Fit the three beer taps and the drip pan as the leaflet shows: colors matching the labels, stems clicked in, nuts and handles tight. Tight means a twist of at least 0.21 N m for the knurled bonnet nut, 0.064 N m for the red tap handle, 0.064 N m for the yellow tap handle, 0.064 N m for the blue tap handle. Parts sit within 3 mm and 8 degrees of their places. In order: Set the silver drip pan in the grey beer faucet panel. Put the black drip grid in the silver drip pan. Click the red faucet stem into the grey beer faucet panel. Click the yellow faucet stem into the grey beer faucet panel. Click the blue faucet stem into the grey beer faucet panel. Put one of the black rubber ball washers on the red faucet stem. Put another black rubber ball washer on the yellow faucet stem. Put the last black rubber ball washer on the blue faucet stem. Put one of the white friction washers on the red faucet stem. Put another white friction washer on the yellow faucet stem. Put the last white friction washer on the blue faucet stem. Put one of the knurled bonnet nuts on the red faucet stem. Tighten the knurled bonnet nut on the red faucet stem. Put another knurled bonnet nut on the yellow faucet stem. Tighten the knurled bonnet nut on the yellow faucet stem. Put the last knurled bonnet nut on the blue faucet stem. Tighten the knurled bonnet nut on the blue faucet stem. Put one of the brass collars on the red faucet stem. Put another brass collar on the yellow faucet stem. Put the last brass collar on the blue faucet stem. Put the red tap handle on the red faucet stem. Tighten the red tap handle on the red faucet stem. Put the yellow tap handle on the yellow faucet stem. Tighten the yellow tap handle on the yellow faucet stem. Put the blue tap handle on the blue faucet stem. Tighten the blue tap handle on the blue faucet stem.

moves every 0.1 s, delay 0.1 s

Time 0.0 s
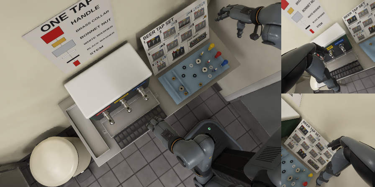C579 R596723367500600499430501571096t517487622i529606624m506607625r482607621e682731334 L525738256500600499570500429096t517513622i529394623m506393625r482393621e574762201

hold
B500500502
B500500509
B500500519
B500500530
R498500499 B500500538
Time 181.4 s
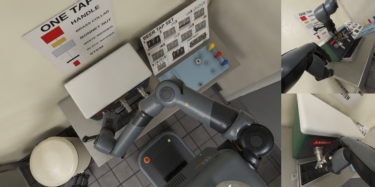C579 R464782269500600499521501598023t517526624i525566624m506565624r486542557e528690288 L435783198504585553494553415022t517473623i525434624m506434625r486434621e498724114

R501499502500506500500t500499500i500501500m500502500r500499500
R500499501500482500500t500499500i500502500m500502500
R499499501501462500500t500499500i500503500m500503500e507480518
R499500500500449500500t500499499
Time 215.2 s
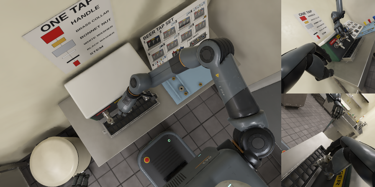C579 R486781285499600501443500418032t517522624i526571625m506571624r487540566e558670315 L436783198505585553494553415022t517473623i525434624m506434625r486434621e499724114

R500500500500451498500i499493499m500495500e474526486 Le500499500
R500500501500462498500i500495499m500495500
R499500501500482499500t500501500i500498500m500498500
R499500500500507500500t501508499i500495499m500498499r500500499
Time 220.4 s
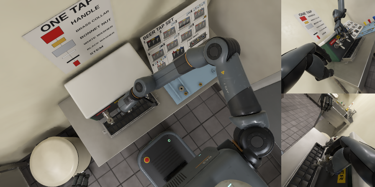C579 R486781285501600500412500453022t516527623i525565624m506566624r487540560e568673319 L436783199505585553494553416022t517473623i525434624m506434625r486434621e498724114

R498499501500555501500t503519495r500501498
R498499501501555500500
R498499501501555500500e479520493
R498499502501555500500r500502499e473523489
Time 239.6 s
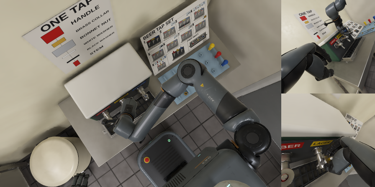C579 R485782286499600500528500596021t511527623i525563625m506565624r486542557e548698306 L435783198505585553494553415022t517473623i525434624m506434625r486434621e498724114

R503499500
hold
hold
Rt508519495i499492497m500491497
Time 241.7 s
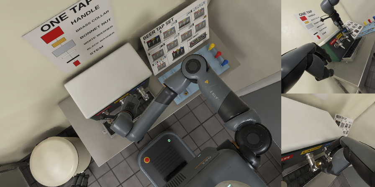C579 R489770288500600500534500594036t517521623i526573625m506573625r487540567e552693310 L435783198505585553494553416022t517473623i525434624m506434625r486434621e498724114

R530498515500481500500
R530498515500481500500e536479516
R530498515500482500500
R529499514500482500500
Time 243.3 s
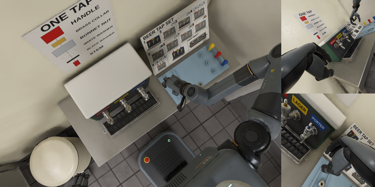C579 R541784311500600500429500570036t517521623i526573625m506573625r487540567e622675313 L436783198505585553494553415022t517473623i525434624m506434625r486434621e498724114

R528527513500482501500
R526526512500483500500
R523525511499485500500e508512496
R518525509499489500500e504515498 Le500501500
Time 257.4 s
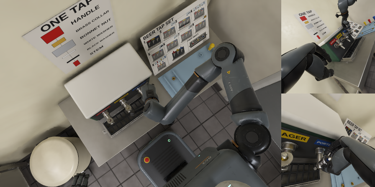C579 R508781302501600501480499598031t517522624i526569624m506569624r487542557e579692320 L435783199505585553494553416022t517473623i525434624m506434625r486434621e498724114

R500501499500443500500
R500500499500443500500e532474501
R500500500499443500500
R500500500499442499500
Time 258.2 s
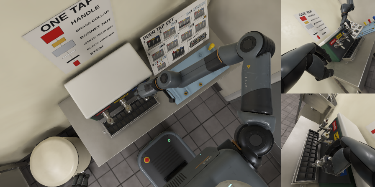C579 R508781301500600501405500469031t516522623i526570624m506570624r487542557e594673321 L436783198504585553494553415022t517473623i525434624m506434625r486434621e498724114

R502500500500443498500
R502500500500443499500t501502500i500498500m500498500r500499510
R502501500499443499500t501507500i500496500m500496500
R501500500500445498500t501510500
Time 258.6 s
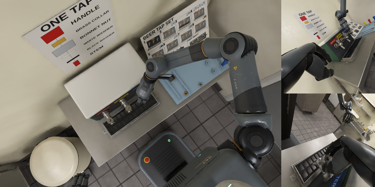C579 R508781301499600501459500409029t516523623i526569624m506569624r487541563e580673321 L436783198504585553494553415022t517473623i525434624m506434625r486434621e498724114

R501499500500455498500t500499500i500496500m500496500r500500502
R501500499500469498500i500501500m500496500
R501500499500493499500t500505499i500498500m500499500 L500500499
R501500500500517500500t501515497i500495499m500498499r500500497
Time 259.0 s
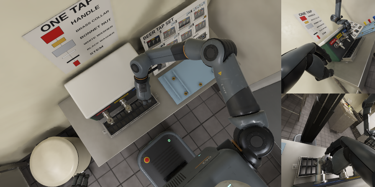C579 R508781301500600500513500401026t517523623i525568625m506565624r487541567e565675318 L435783198505585553494553415022t517473623i525434624m506434625r486434621e498724114

R503500501500537500500t502519496i499492498m500495498 L501499501
R503500500500549501500t502515497m500495498r500500497
R502500499500554501500t503516496i499491498m500495498r500500497
R501500498499555501500t504517495i499490497m500494497r500500497
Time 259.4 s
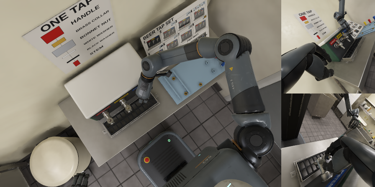C579 R508781302500600501456501410022t515527623i525568625m506564624r487541564e577674321 L435783199505585553494553415022t517473623i525434624m506434625r486434621e498724114

R500500498499556501500t504518495i499489497r500500497
R500500498500556501500r500500497 L500500499
R500499498500556501500i499490497m500495498
R499499498500556501500r500501497
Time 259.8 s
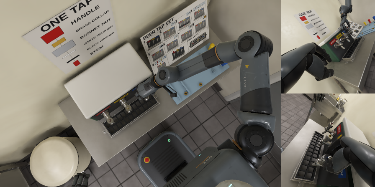C579 R508781302501600501404501473022t516527623i525567625m506563623r487541560e592672321 L436783199505585553494553415022t517473623i525434624m506434625r486434621e498724114

R499499498500555501500
R499499499500555501500
R498499499500555501500t505519494r500501499
R498499499501556501500e472526500
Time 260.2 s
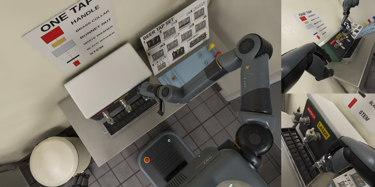C579 R509781302500600499415501553022t515527623i525567624m506563623r487542557e595677321 L436783198504585553494553415022t517473623i525434624m506434625r486434621e498724114

R497499500501556501500
R497499500501555500500e463527495
R497499500501555500500
R497499501501554500500t504515496i499493498m500497499e467529489
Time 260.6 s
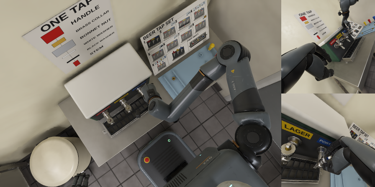C579 R509781302500600499483501599022t516526623i525566624m506563623r486542557e583689320 L436783198504585553494553415022t517473623i525434624m506434625r486434621e498724114

R497499501501544500500t501505499i500498499m500499499
R498499501501532500500t500499500i500501500m500501500
R499499502501517500500t500499500i500501500m500501500 L500500501
R499499502500506500500t501499500i500502500m500502500
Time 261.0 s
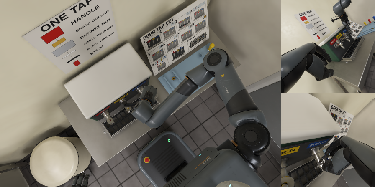C579 R509781301500600500540500592025t515524623i525567624m506564623r486542557e573699317 L436783198504585553494553415022t517473623i525434624m506434625r486434621e498724114

R499500501t501499500i500503500m500502500
Ri500502500m500502500
Rt501499500
hold
Rt501500500
R499500500
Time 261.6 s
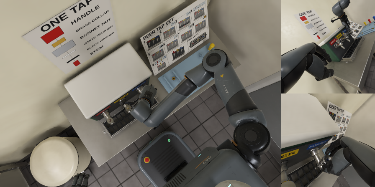C579 R508781302500600500542500591030t516522623i526570624m506567623r486542557e572700316 L436783198505585553494553415022t517473623i525434624m506434625r486434621e498724114

hold
Rm500502500r500499501
Ri500501500m500503501r500499505
Rm500503501r500498506
R500500500500494500500m500502501r500498506
R500500500500482500500r500499505e504489504
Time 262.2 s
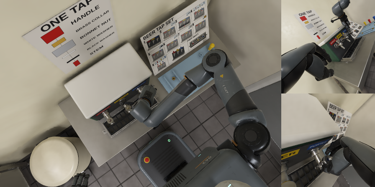C579 R508781302500600500542500591031t516522623i526571624m506569624r487541561e572700316 L436783198505585553494553415022t517473623i525434624m506434625r486434621e498724114

R500500500501468500500m500501500
R500500500500455500500
R500500500500448499500e527472510
R500499500500445500500r500500501
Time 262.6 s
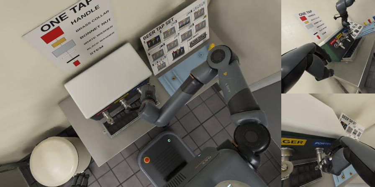C579 R508781302500600500498500600032t516522623i526571624m506571624r487540566e578694319 L435783198505585553494553415022t517473623i525434624m506434625r486434621e498724114

R500500500500444500500e536470506 L500500500
R501500500500444500500t500501500
R500499500500444500500t500502500e528474501
R500500500499444500500
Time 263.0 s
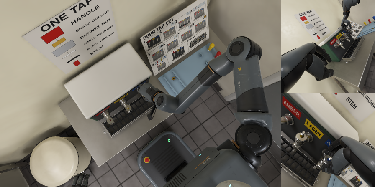C579 R508781301501600501425500566032t517521623i526571624m506570624r487540567e591682321 L436783198505585553494553416022t517473623i525434624m506434625r486434621e498724114

R500500500499444499500t500501500
R501500501499445500500
R500500501499445500500
R500500501499444499500t500501500e476497501
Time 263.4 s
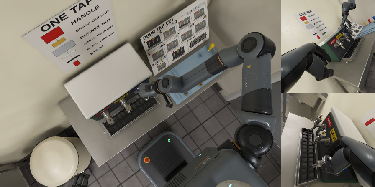C579 R508781301500600501401500489032t517522624i526571624m506571624r487540567e595674321 L436783198504585553494553416022t517473623i525434624m506434625r486434621e498724114

R500499501499444499500
R500500501500445499500
R499500500500445499500t500505500i500495500m500495500
R499499499500444498500i499491500e452506493
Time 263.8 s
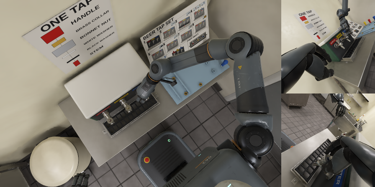C579 R508782301499600501442500419031t517523624i526571624m506571624r487540567e583674321 L436783198504585553494553415022t517473623i525434624m506434625r486434621e498724114

R499499500500450498500t500505500i500496500m500495500
R498499500500462499500t500499500i500501500m500495500
Rt500505499i500497499m500498499
R499500500500507499500t500513497i499492498m500496498r500500498e502498501
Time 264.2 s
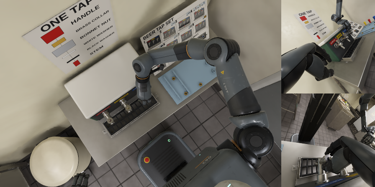C579 R508781301500600501510501401026t517525624i525568625m506566625r487540567e567676318 L435783198505585553494553415022t517473623i525434624m506434625r486434621e498724114

R500500500500529500500t501519495i499490497m500495497r500500497
R500500500500545501500t501514496i499492498m500496498
R500499499500553501500t502514496i499491498r500500497
R499499499499555501500t503516496i499490498m500495499r500500497e543493505
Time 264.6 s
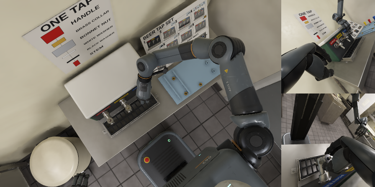C579 R508782301500600501475501403023t516526623i525567624m506565624r487540564e574675320 L436783198505585553494553415022t517473623i525434624m506434625r486434621e498724114

R499499499499555501500t503518495i499489497m500493498r500500497
R499499500500556501500t504520495i499489497r500500497
R499499500500556501500r500500497
R499499500500556501500t503520494
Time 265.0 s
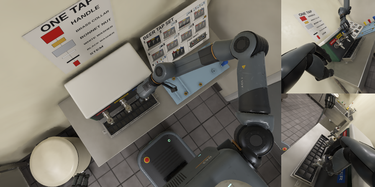C579 R508782302501600500412501453022t516526623i525566625m506564624r487540561e591672321 L436783199505585553494553415022t517473623i525434624m506434625r486434621e498724114

R498499500501556501500r500501498
R498499500501555501500
R498499500501555501500e488522501
R498499500501555501500t504521494r500501499
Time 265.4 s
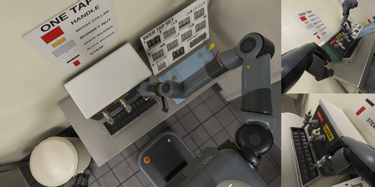C579 R508782302501600500406501535022t516526623i525566625m506564624r487541558e595677321 L436783198504585553494553415022t517473623i525434624m506434625r486434621e498724114

R498499501501556501500e470526499
R498499501501556501500e463527496
R498499501501556500500
R498499501501556500500e466530490
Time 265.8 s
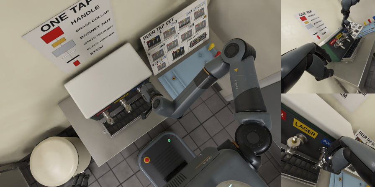C579 R509782302500600500463500593022t517526624i525566625m506564624r487542557e584688321 L436783198504585553494553415022t517473623i525434624m506434625r486434621e498724114

R498499501501549500500t502510498i500495499m500497499
R499499501501538500500t501500500i500501500m500499500 L500500501
Rt500499500m500501500
R499499501500494500500t500499500i500502500m500502500e499495501
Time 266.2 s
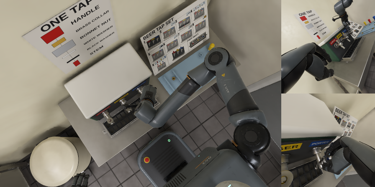C579 R509782302500600500533500595024t516525624i525566625m506564624r487542557e574699317 L435783198504585553494553415022t517473623i525434624m506434625r486434621e498724114

R498499501500472500500t501499500i500502500m500503500
R499500501500455499500t501498500i500503500m500503500e519475510
R500500500500447499500t501498500i500503500m500503500
R500500500500444500500t500498499e533471508
